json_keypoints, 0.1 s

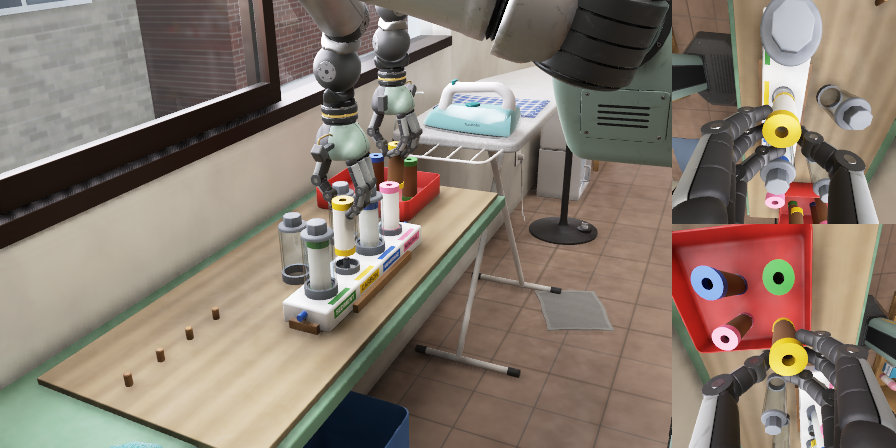R 559 -313 982, 0 1 -100, -100 1 0, 26, tips 0 -19 143, 23 22 147, 0 25 147, -23 3 140. L 492 37 996, 0 0 -100, 100 0 0, 24, tips 0 19 143, 23 -22 147, 0 -23 147, -23 -3 141. Base. Camera -43 979 1424, 47 -79 -39, -87 -49 -6
{"right": {"points": [559.2, -314.0, 1101.7, 582.5, -313.5, 981.8, 536.3, -313.0, 981.7], "thumb": [0.0, -18.5, 143.0], "index": [23.0, 21.6, 146.6], "middle": [0.0, 25.3, 146.7], "ring": [-23.0, 2.6, 140.2]}, "left": {"points": [491.7, 36.5, 1116.4, 513.5, 36.7, 996.4, 470.0, 36.8, 996.4], "thumb": [0.0, 18.6, 143.4], "index": [23.0, -21.7, 147.2], "middle": [0.0, -22.7, 147.1], "ring": [-23.0, -3.3, 141.3]}, "base": [0.0, 0.0, 0.000]}

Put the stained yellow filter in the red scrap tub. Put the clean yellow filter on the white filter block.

{"right": {"points": [558.9, -314.8, 1098.6, 574.9, -314.4, 978.6, 543.4, -314.1, 978.6], "thumb": [0.0, 8.6, 129.8], "index": [23.0, -2.1, 136.8], "middle": [0.0, -0.8, 137.6], "ring": [-23.0, 2.7, 139.6]}, "left": {"points": [493.6, 33.3, 1115.6, 506.4, 35.1, 995.5, 477.7, 35.1, 995.8], "thumb": [0.0, -5.5, 132.4], "index": [23.0, 2.3, 137.2], "middle": [0.0, 1.3, 137.2], "ring": [-23.0, -2.6, 141.4]}, "base": [0.0, -0.1, 0.000]}
